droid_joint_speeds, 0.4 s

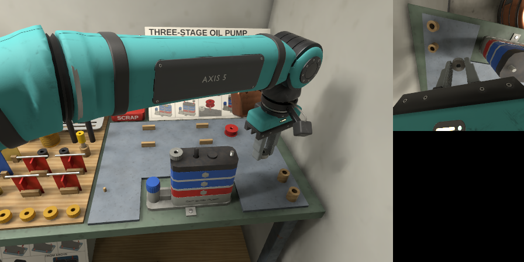R joints 12 12 85 0 82 -88, 766 -150 113, 0 0 -100, -97 24 0, 27. Camera 337 -333 512, 57 53 -63, 71 -70 5

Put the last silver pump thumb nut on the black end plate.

[-0.02, -0.19, 0.07, 0.00, 0.13, -1.68, 0.84]
